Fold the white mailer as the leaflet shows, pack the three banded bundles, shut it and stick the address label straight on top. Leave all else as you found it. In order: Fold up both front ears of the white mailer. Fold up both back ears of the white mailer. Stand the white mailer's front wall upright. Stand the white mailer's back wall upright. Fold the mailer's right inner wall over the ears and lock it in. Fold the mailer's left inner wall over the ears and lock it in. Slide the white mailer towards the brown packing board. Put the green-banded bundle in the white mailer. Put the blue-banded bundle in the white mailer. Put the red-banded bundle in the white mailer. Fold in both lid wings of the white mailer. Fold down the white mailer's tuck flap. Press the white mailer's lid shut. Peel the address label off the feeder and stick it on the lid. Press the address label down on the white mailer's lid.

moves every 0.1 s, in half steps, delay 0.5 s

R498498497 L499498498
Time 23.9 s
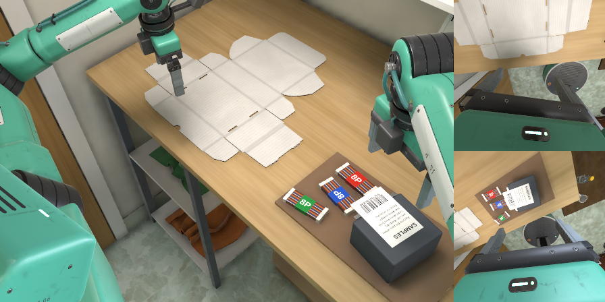C550 R551660365500600500540500408110e551620273 L454683459499600499540499408110e369659441

hold
R496500501501502502500
R489500505506506506500
R479502509508510509500e500500500
R473502513510516515500e500498500 L499496496
R467502519512520518500e500500500
R460500523514524522500e502504499
R453496526516530528500e504508495
R446492528516534535500e506506494
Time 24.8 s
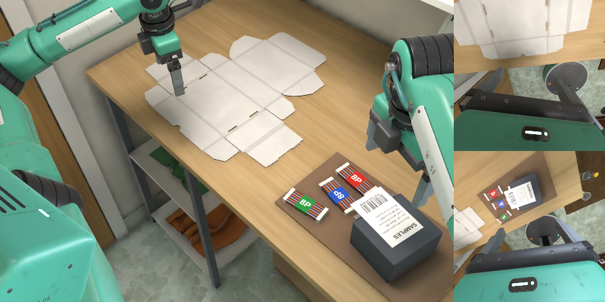C550 R550661367497600503537504407110e552620273 L454683459499600499540499408110e369659441

R443488530515538541500e506506494
R439482535512544547500e505506492
R437474539509550554500e505508492
R440464539506554561500e507508488
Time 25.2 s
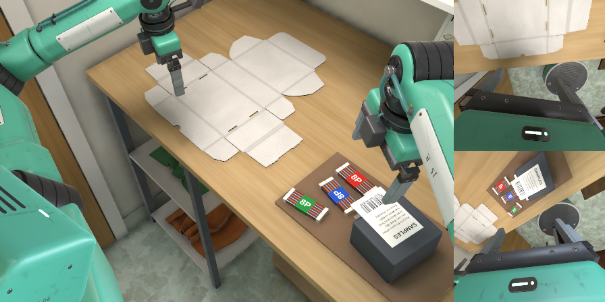C550 R542661372483598513519516403110e552620272 L454683459499600499540499408110e369659441

R444454539501558568500e508512487
R453446538496560574500e507510486
R462440541491562582500e507510486
R475434542487564590500e507510486
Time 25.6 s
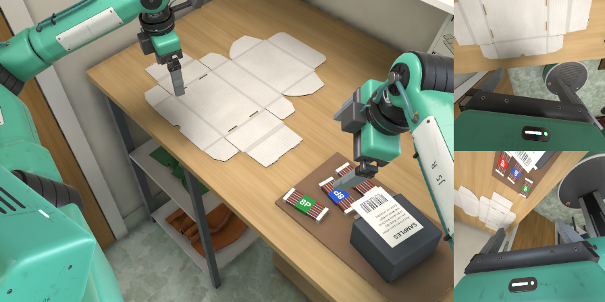C550 R529659379460586531481525405110e553620269 L454683459499600499540499408110e369659441

R490432540481564596500e507510486
R502430539477562601500e507510488
R515432538475560605500e505508490
R530440535474560610500e505506490
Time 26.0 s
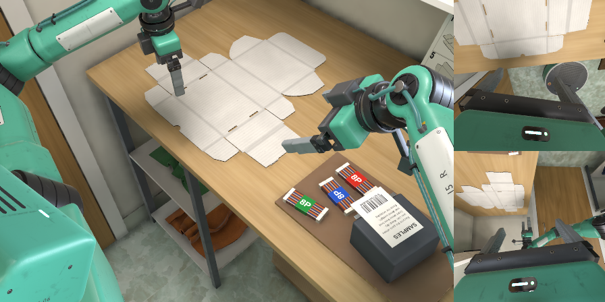C550 R518648389440560553434500425110e554621266 L454683459499600499540499408110e369659441

R545454528472558614500e505506490
R556472521470554615500
R566494514469554618500
R571516506468554616500
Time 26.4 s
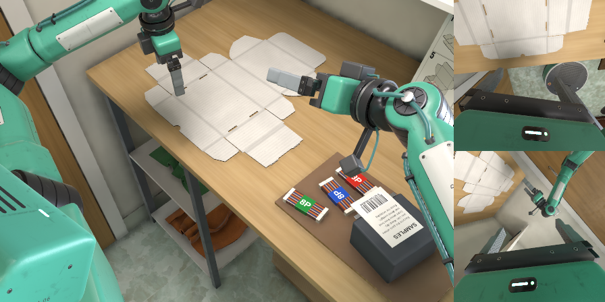C550 R516634398441525577430437466110e555622263 L454683459499600499540499408110e369659441

R571536495469554613500
R566554484469558613500e502500492
R558572472470558608500e500496493
R550584460471560605500e500496493
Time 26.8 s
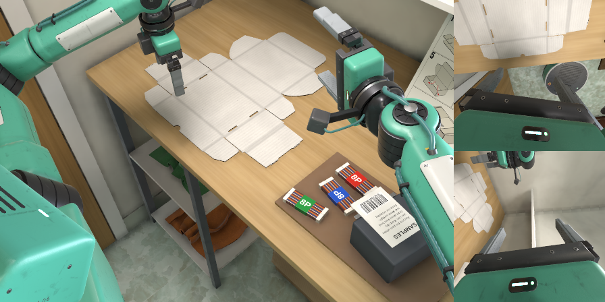C550 R528626405468504595502400505110e556622260 L454683459499600499540499408110e369659441

R546594446470564601500e500496493
R543598434469568592500e500496493
R538596423467570586500e501500494
R528590415466570580500e501502494
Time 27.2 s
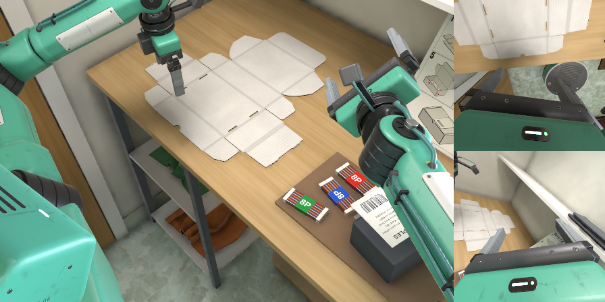C550 R543636403504516599581442506110e557623257 L454683459499600499540499408110e369659441

R514582412467566570500e501500494
R499572410467562562500e501500494
R485558412467556552500
R478550414466552546500
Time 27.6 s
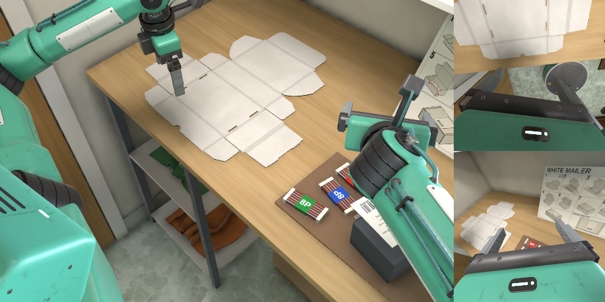C550 R553658391527550582593509464110e558623255 L454683459499600499540499408110e369659441

R474538419467548541500
R474528426470540534500
R472520435474534529500
R473512441475530524500
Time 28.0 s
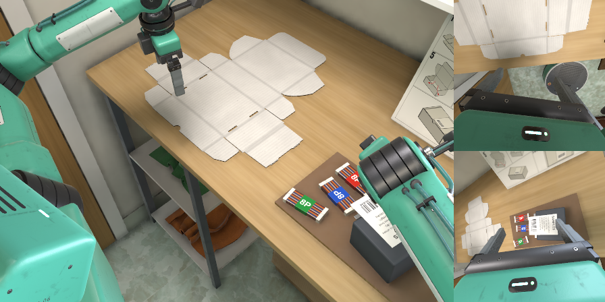C550 R555675372526582551552533421110e558623252 L454683459499600499540499408110e369659441

R477506450479524519500
R482502464483518514500
R485502474487512509500
R491500482492508505500
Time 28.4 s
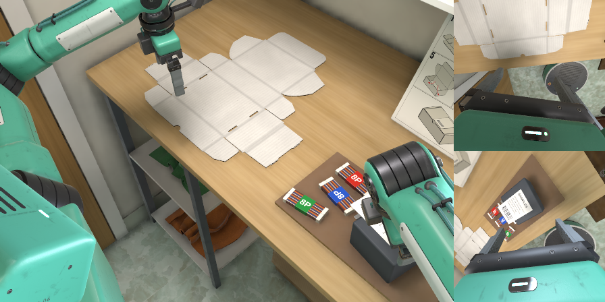C550 R549683355513597523512521403110e559624251 L454683459499600499540499408110e369659441

R495498489
hold
hold
hold
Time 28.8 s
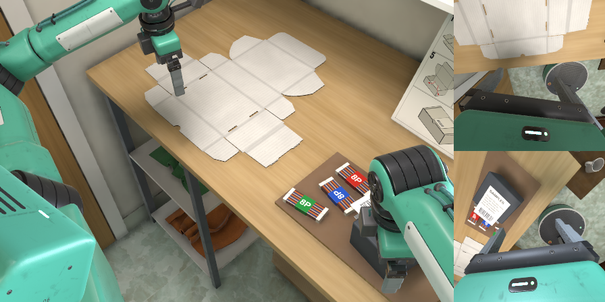C550 R545685345502600506493506400110e559624250 L454683459499600499540499408110e369659441

hold
hold
R498498497
hold
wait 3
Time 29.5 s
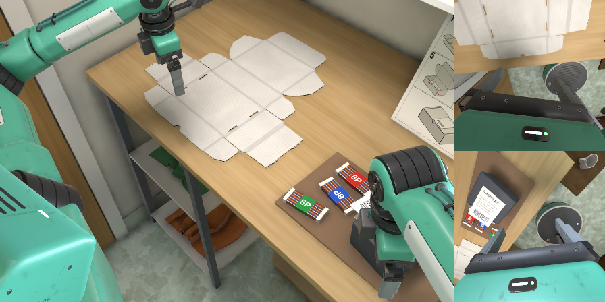C550 R544685343501600503491504400110e559624249 L454683459499600499540499408110e369659441

hold
L498500497
L499502496499500498500
L501504497
L501504497499500498500
L499506496497498499500e503508501
L501508494496498498500e506512501
L504510495496500498500e503510501
L503512493496500498500e506508501
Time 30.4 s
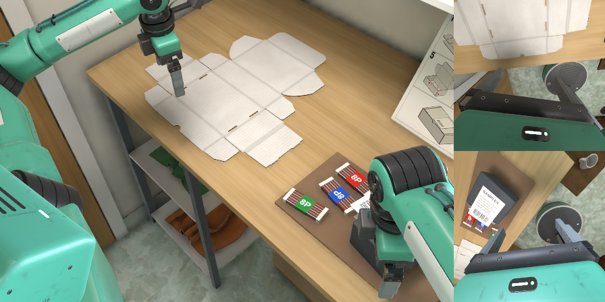C550 R544685343501600504491504400110e559623249 L454684459500600499540499408110e369659441

L505512492496500498500e503510501
L506514491495500496500e502514499
L506516491495500496500e502512499
L508518490493500497500e506512501
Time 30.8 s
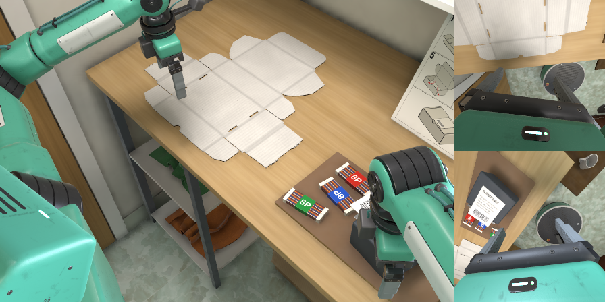C550 R544685343501600504491504400110e559624249 L455686458501600496540496409110e369661441

L511520488492500495500e508516502
L514518489494500494500e507520500
L515520486492500495500e510522501
L518520484492502495500e511518502
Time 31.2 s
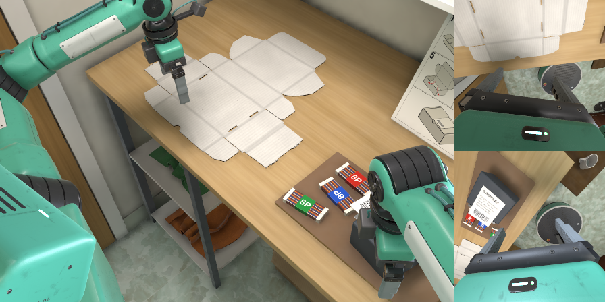C550 R544685343501600504491504400110e559623249 L456689457503600493540492409110e369664440

L521522481492502495500e511518502
L525522479491502494500e514520503
L526522478491502494500e516524502
L530522476491504494500e522520505
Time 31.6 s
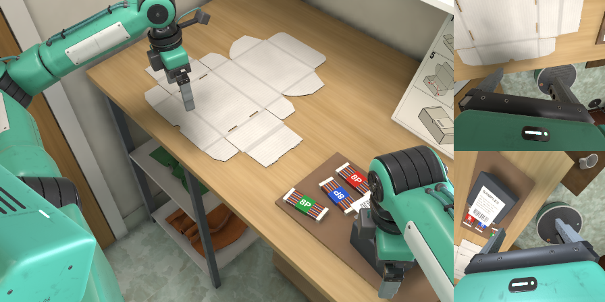C550 R544685343501600504491504400110e559623249 L459694455506599487540486409110e370668440

L533522474491506494500e522520505
L534522471491506494500e525520505
L539518468491506494500e530520506
L542516466491506494500e533520507
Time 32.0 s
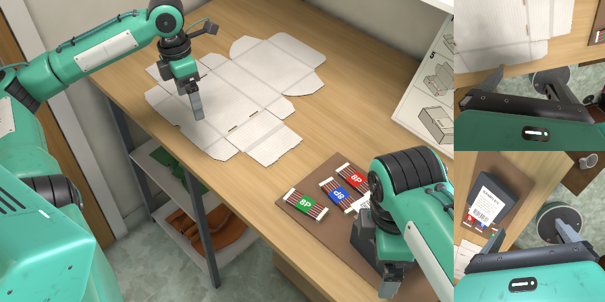C550 R544685343501600504491504400110e559623249 L464700451510598481538478410110e372673441

L544516464491506494500e536518508
L544514462492508495500e539518508
L545510459494510494500e540518507
L546508458494510494500e543514508
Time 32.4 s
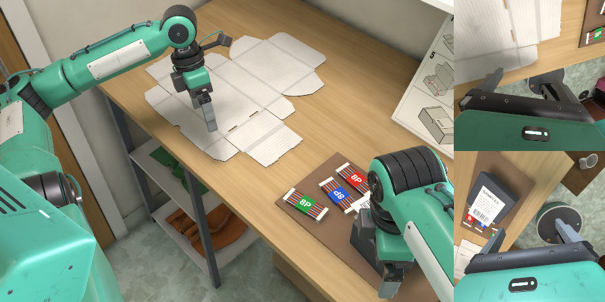C550 R544685343501600504491504400110e559623249 L472705446512596473533471410110e377678441

L548508457494510494500e546510508
L548504457495510496500e549508509
L547502455495512496500e551504509
L547500455497512495500e550498511
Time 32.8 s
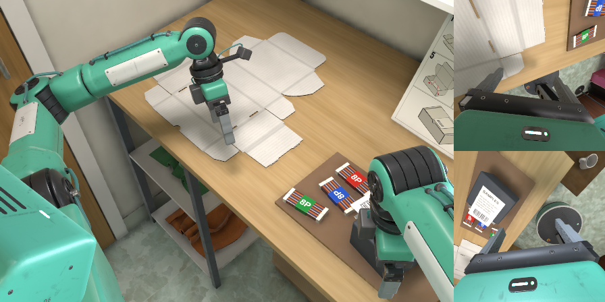C550 R544685343501600504491504400110e559624249 L482709438514593467527464410110e385682443

L545498456499512496500e549498509
L543496456501512497500e551490509
L541494457501512497500e553486508
L539494460502510499500e550484508
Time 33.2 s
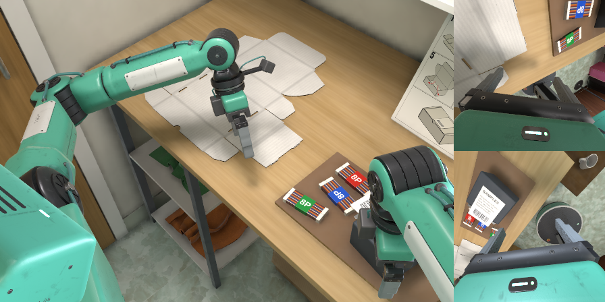C550 R544685343501600504491504400110e559623249 L493711429513591462518460410110e394684445

L536494460502510499500e550478508
L533492462503512498500e548474507
L530490466506512498500e548470507
L528490470507510500500e545468507
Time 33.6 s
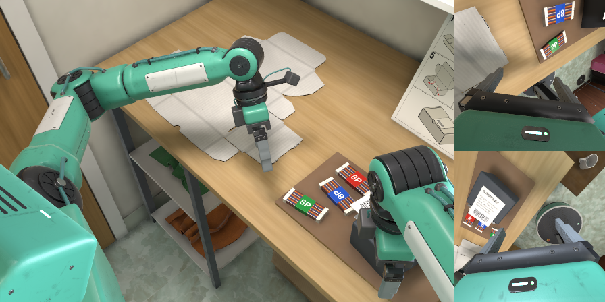C550 R544685343501600504491504400110e559623249 L504711419511591460508459409110e405682447

L526490474507508500500e545468504
L522490476507508500500e538464504
L519490481508508502500e535462503
L516490485508506502500e533458503
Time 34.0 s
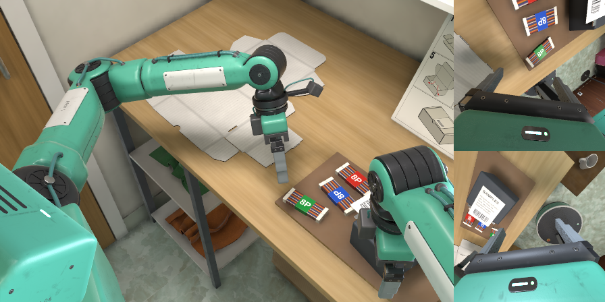C550 R544685343501600503491504400110e559623249 L512710411509592461500461408110e416678449

L514490489510506501500e532458501
L512490492510506501500e531456499
L511490495511504502500e528460499
L509490499511502502500e527462497
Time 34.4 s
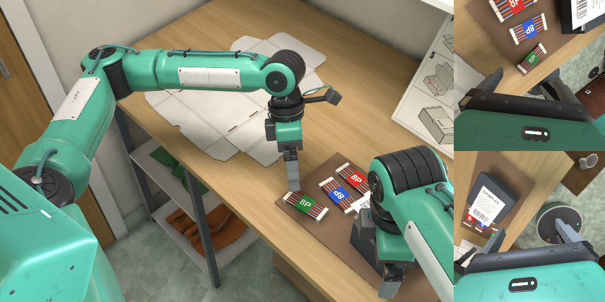C550 R544685343501600504491504400110e559623249 L517708406505594467494467406110e425670450

L508490502510502501500e521456499
Re501506502 L506490506510502501500e515458497
L503488508510502501500e512462497
L503488508510500501500e516462495
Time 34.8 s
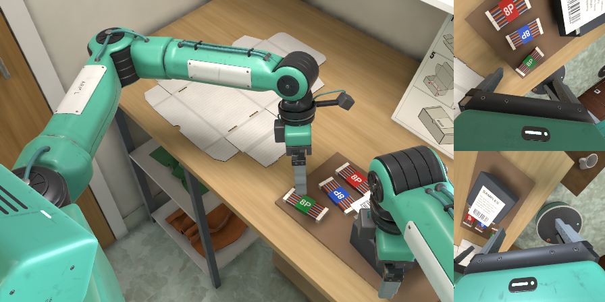C550 R544685343501600504491504400110e559623249 L521707404503596473490474404110e431660451

L503490508510500501500e511462495
L501490509510500501500e513466494
L499488510508500502500e507468496
L498490511508500502500e508470495
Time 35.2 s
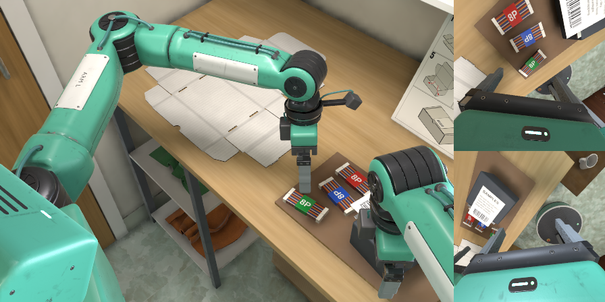C550 R544685343501600504491504400110e559624249 L523705406501598481489481402110e435651450

L498490511508498502500e507476496
L499490510507498500500e507480496
L498492508506500501500e507482496
L499492506504500499500e507486496
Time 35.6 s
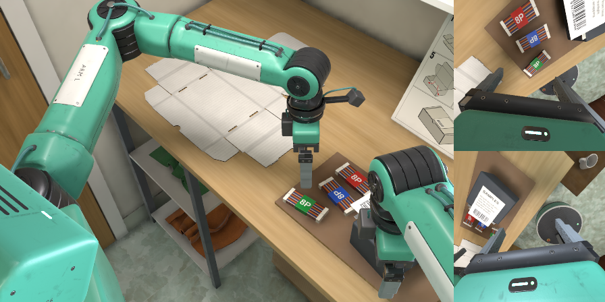C550 R544685343501600504491504400110e559624249 L523703408501599488489488401110e436643449

L499494506504498499500e507488496
L499494506e507488496
Le505492497
L498496501502500499500
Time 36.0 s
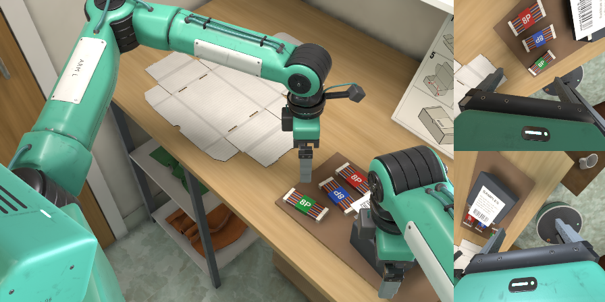C550 R544685343501600504491504400110e559623249 L523701411500600494490494401110e437637449

hold
hold
hold
hold
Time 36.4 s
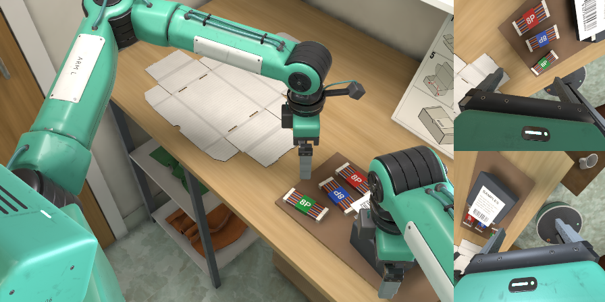C550 R544685343501600504491504400110e559624249 L523700413500600496491496401110e437634448

L499498496
L498496494
hold
L498496497
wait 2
B501500503
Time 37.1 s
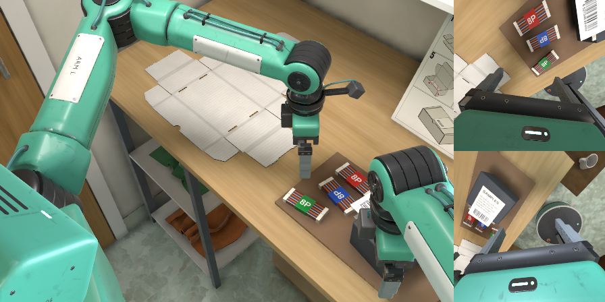C550 R544685343501600504491504400110e559624249 L523700413500600496491496400110e436633448

B502501510
B505503520
B508505531
B510506542
B511507551
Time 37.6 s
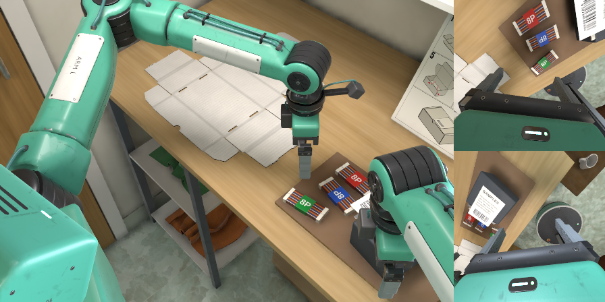C550 R544685343501600504491504400110e559624249 L523700413500600496491496400110e436633448

B513508559
R498496497500500500500 B515510566
B517510571
B517511575
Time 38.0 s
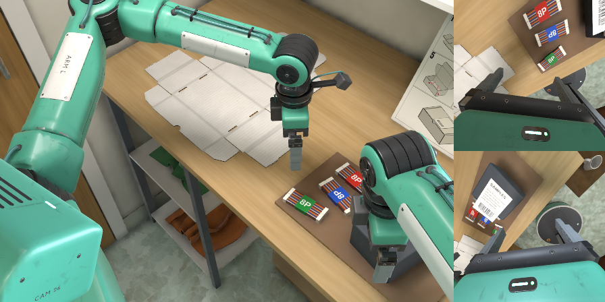C550 R542685352500600504497504400110e562624260 L517700420500600497497497400110e428633450

B517511577
B518511577
B517511575
B517511575
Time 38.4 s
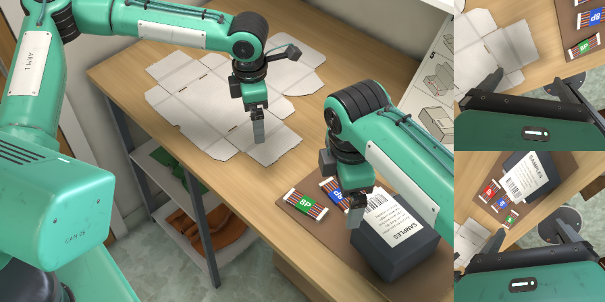C550 R532685378500600504514504401110e569624290 L495700440501600497514497401110e403633454

B516510570
B514509563
B513508556
B511507548
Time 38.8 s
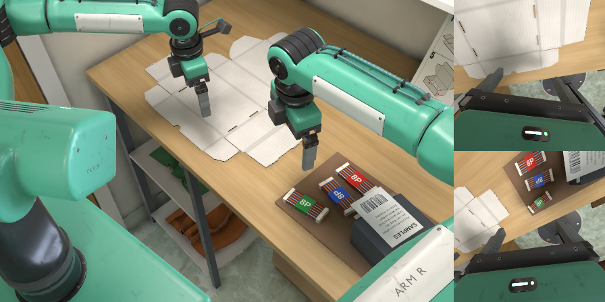C550 R513685409499600503537503407110e569624331 L463700461502600497537496407110e370633453

B509506538
B507504527
B504502518
hold
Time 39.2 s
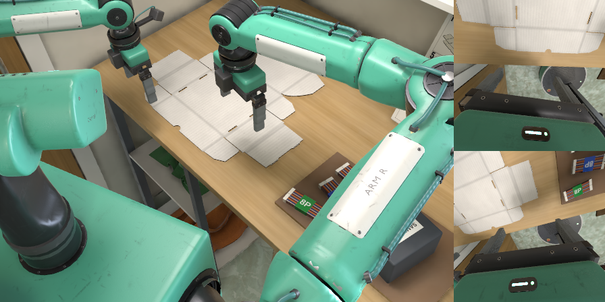C550 R490685432498600503556503417110e561624369 L429700473502600497556496417110e340633445

hold
hold
hold
hold
